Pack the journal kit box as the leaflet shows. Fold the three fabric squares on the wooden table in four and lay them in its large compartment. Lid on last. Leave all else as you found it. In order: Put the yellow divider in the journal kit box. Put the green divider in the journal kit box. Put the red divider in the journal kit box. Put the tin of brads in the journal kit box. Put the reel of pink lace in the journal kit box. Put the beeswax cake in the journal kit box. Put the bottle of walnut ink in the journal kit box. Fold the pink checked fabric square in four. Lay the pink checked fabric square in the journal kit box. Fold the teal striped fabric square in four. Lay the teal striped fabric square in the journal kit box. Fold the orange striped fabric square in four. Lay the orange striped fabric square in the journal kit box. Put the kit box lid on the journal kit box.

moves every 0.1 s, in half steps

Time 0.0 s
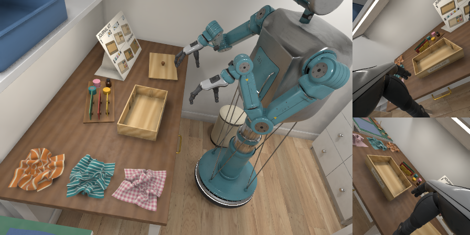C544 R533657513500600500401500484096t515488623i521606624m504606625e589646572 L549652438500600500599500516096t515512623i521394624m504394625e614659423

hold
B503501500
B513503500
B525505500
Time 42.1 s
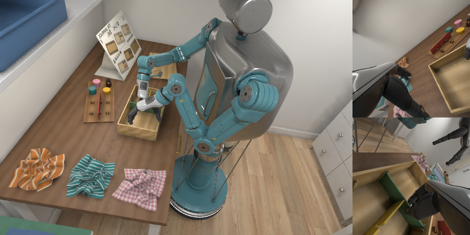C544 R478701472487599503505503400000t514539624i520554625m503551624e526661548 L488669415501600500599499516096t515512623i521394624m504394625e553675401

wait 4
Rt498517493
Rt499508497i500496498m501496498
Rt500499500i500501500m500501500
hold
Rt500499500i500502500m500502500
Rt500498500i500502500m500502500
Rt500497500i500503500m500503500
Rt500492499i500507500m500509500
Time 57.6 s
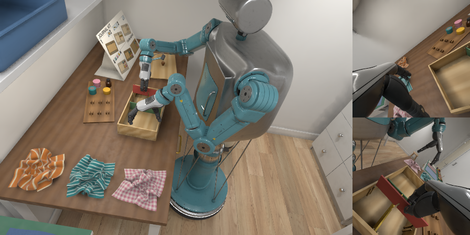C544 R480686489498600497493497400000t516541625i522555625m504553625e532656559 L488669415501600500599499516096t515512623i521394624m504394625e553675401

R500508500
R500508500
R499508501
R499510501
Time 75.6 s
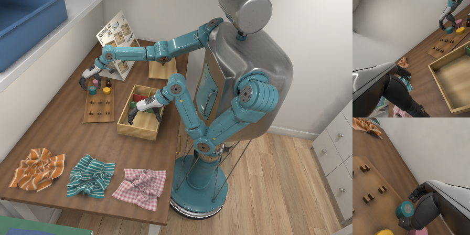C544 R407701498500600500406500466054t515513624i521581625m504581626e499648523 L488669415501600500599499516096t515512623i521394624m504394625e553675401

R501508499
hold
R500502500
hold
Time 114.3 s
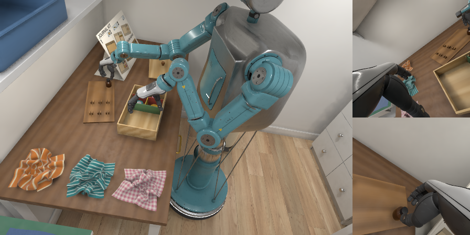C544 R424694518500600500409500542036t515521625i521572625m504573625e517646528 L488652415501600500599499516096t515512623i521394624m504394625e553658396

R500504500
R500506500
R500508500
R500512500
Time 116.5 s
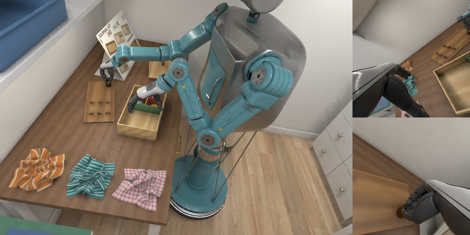C544 R424699518500600500409500542014t515532624i521561625m504562625e517646527 L488652415501600500599499516096t515512623i521394624m504394625e553658396

Rt500505499
hold
hold
Ri500496499
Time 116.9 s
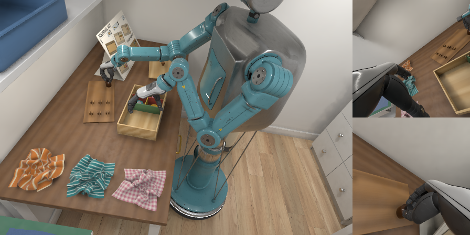C544 R424699518500600500409500542014t515532624i521561625m504562625e517646527 L488652415501600500599499516096t515512623i521394624m504394625e553658396

hold
hold
R500492500
R500484500
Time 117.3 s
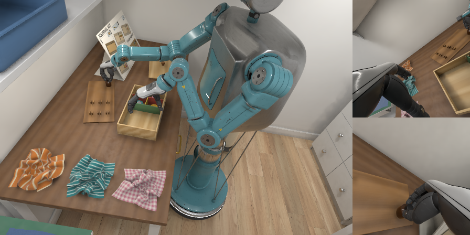C544 R424698518500600500409500542014t515532624i521561625m504562625e517646527 L488652415501600500599499516096t515512623i521394624m504394625e553658396

R500470500
R500458500
R500442500t501507498i500496499
R503432500t501508497i500495498
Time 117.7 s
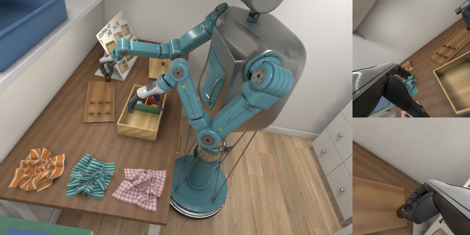C544 R424688517500600500409500542014t515532624i521561625m504562625e517645529 L488652415501600500599499516096t515512623i521394624m504394625e553658396

R515438495t501509497i500494498m501497499
R531454487500500500500
R551476479
R567492474
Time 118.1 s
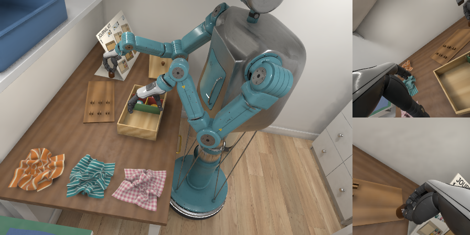C544 R432680514499600500409500542014t515532624i521560625m504562625e520647531 L488652415502600500599499516096t515512623i521394624m504394625e553658396

R574500469e546526515
R576500469500502500500
R576502469
R575502468
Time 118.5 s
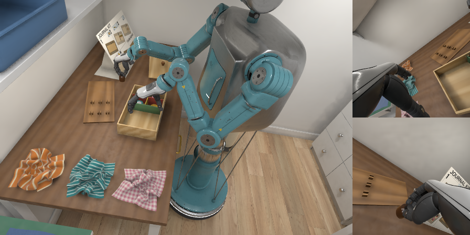C544 R448680508499600500410499543014t515532624i521560625m504562625e530653533 L488652415502600500599499516096t515512623i521394624m504394625e553658396

R575502468
R575502468
R576504469
R575504471
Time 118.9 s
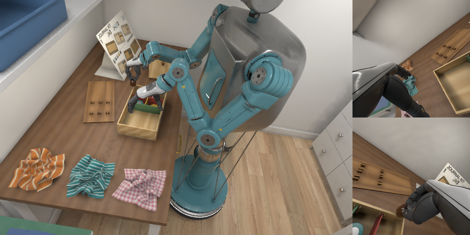C544 R464680501499600500410499543014t515532624i521560625m504562625e540657533 L488652415502600500599499516096t515512623i521394624m504394625e553658396

R569506471
R561514474e538508500
R543534482e534506504
R522550490e530504503
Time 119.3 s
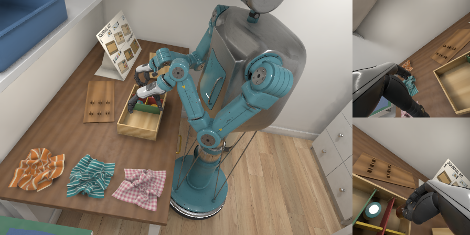C544 R476685496499600500410499543014t515532624i521560625m504562625e549659533 L488652415501600500599499516096t515512623i521394624m504394625e553658396

R510554495e523504502
R503548497e516502501
R500534500t501507499i499496499
R500520500t501505499i499497499
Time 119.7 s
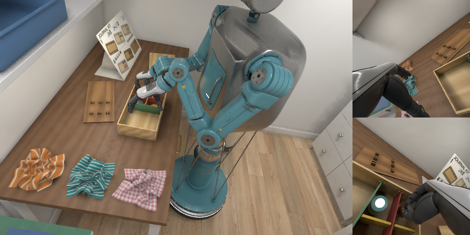C544 R476694496499600500410500543014t515532624i521560625m504562625e553660533 L488652415501600500599499516096t515512623i521394624m504394625e553658396

R500510500
hold
hold
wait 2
R500502500
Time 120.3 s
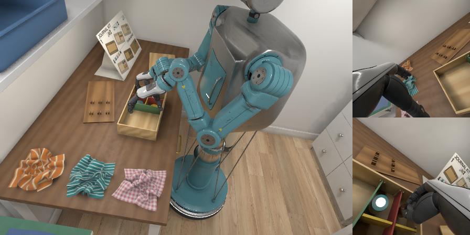C544 R476695496499600500410500543014t516532624i521561625m504561625e554660533 L488652415501600500599499516096t515512623i521394624m504394625e553658396

R499504501
R500506500
R500508500
R500510500
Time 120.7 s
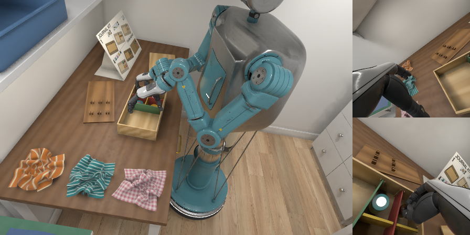C544 R476697496499600500410499543014t516532624i521561625m504561625e554660533 L488652415501600500599499516096t515512623i521394624m504394625e553658396

R501508501
R501508501
R500508500
R500510500t500507498i500496499
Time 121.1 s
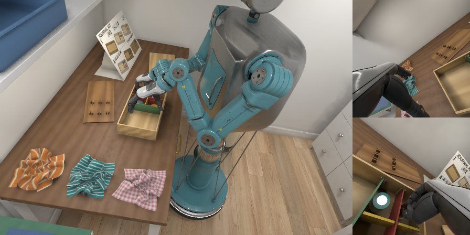C544 R476699496499600500410499543014t516532624i521561625m504561625e554660533 L488652415501600500599499516096t515512623i521394624m504394625e553658396

R500508500t500508498i500495499
R500508500t500509498
R500508500
R500506500i500495498m500496498
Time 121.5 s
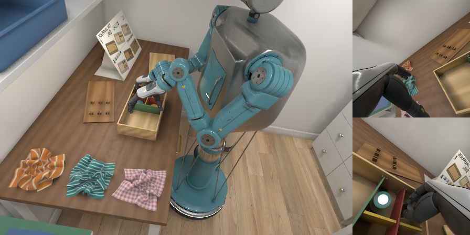C544 R476700496499600500410499543014t515532624i521560625m504561625e555660533 L488652415501600500599499516096t515512623i521394624m504394625e553658396

R500500500
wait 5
Rm500497499
Rt500504499i500498500m500499500
Rt500499500i500501500m500501500
hold
Rt500498500i500502500m500501500
Rt500498500i500502500m500502500
Rt500497500i500503500m500504500
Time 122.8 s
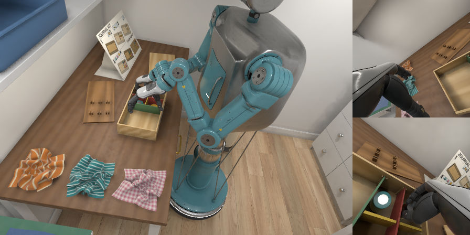C544 R476700496499600500410499543018t515530624i522563625m504563625e555660533 L488652415501600500599499516096t515512623i521394624m504394625e553658396

Rt500497500i500503500
Ri500503500
Rm500501500
Rt500499500i499502500
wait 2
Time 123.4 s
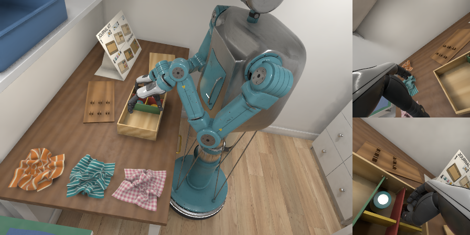C544 R476700496499600500410499543025t515527624i521567625m504567625e555660533 L488652415501600500599499516096t515512623i521394624m504394625e553658396

hold
R500494500
R500486500
R500472500
R500460500t500497500i500503500m500503500
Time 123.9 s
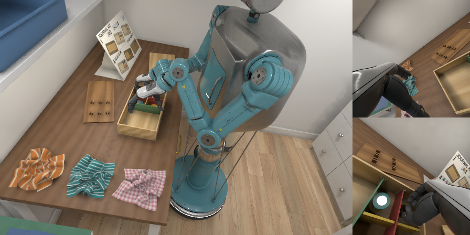C544 R476697496499600500410500543026t515527624i521567625m504567625e554660533 L488652415501600500599499516096t515512623i521394624m504394625e553658396

R497446500t500495500i500505500m500505500
R494438497501498499500m500505500
R488440492500486497500
R482444487499476499500
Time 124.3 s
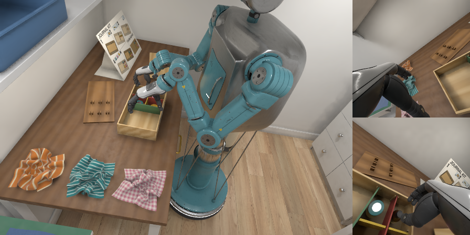C544 R475685495500600500408500539035t515522624i521572625m504572625e550660533 L488652415501600500599499516096t515512623i521394624m504394625e553658396

R480448487500470500500
R478450486500468500500
R477452484500470500500e455482514
R478454486500472500500
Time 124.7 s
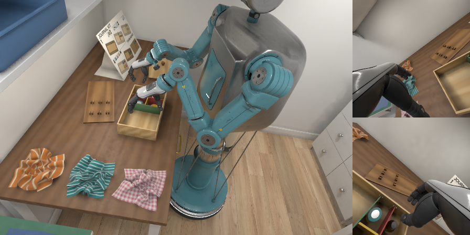C544 R470674492500600500402500518036t515522624i521572625m504572625e541657535 L488652415501600500599499516096t515512623i521394624m504394625e553658396

R481462488500476500500
R485470492499480499500
R490480493499488499500
R494488495500492500500
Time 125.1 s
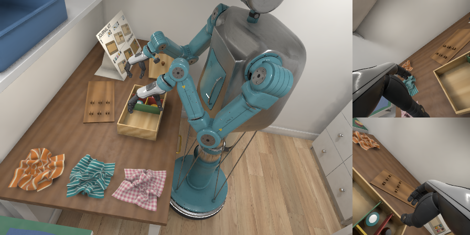C544 R467667490501600500400501503036t515522624i521572625m504572625e535654536 L488652415501600500599499516096t515512623i521394624m504394625e553658396

R497494497
hold
hold
hold
B500502499
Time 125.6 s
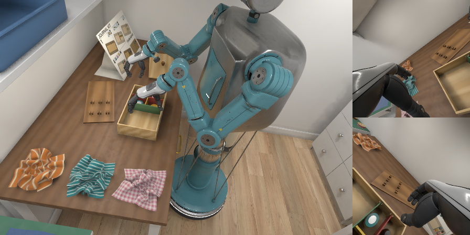C544 R467667490500600500400500501036t515522624i521572625m504572625e535654536 L488652415501600500599499516096t515512623i521394624m504394625e553658396

B498510496
B496521492
B495531488
B494541484
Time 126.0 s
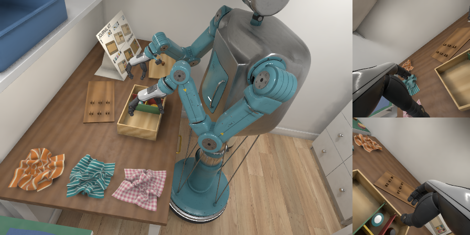C544 R470667485500600500400500503036t515522624i521572625m504572625e539654530 L490652409501600500599499513096t515512623i521394624m504394625e554658389

B493549481
B492555478
B491560476
B490563475
